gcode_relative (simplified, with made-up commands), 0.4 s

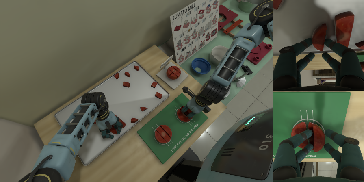R 226 -142 892, 0 0 -100, 1 -100 0, 26, tips 19 -20 131, 19 22 132, -19 21 131, -19 -21 131. L 390 213 878, -40 5 -91, -13 -99 0, 22, tips 18 19 132, 19 -19 132, -19 -17 131, -19 17 131. Base. Camera 247 207 1554, 31 -29 -90, -64 -76 2

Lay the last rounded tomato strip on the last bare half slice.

T1 G91 G1 X11.8 Y4.4 Z26.8 A0.3 B-0.5 C-4.8 S26.5
T1 M100 (index) 0.0 -1.3 -0.9
T2 G91 G1 X-0.4 Y-0.8 Z15.4 A0.0 B0.0 C0.0 S6.1
T2 M100 (thumb) 0.0 -0.9 -0.8
T2 M100 (index) 0.0 2.2 -1.6
T2 M100 (middle) 0.0 1.0 -0.5
T2 M100 (ring) 0.0 -1.1 -0.5
